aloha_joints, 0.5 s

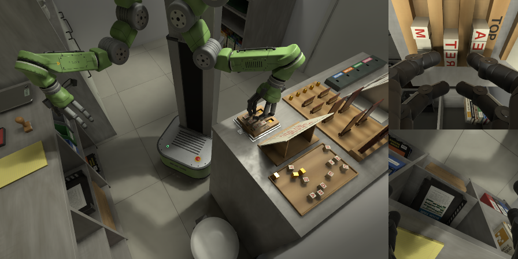R joints 7 -3 50 70 110 160 12, 503 -251 119, 0 0 -100, 0 100 0, 126, tips 18 -74 147, 18 74 147, -18 74 147, -18 -74 147. L joints 92 -49 69 87 90 -160 -138, 148 419 84, 31 -18 -93, 55 84 2, 27, tips 18 22 146, 18 -21 147, -18 -12 143, -18 11 144. Torso joints 735. Base. Camera 750 458 736, -52 -30 -80, -45 89 -4
[1.611, -0.862, 1.211, 1.514, 1.570, -2.787, -2.408, 0.21, 0.018, 0.022, 0.146, 0.018, -0.021, 0.147, -0.018, -0.012, 0.143, -0.018, 0.011, 0.144, 0.127, -0.060, 0.880, 1.222, 1.912, 2.790, 0.213, 1.00, 0.018, -0.074, 0.147, 0.018, 0.074, 0.147, -0.018, 0.074, 0.147, -0.018, -0.074, 0.147, 0.735, 0.000, 0.000, 0.000]

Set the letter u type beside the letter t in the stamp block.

[1.676, -0.716, 1.505, 1.174, 1.709, -2.754, -2.224, 0.19, 0.018, 0.020, 0.146, 0.018, -0.020, 0.146, -0.018, -0.020, 0.146, -0.018, 0.020, 0.146, 0.127, -0.062, 0.883, 1.221, 1.911, 2.792, 0.212, 1.00, 0.018, -0.074, 0.147, 0.018, 0.074, 0.147, -0.018, 0.074, 0.147, -0.018, -0.074, 0.147, 0.735, 0.000, 0.000, 0.000]
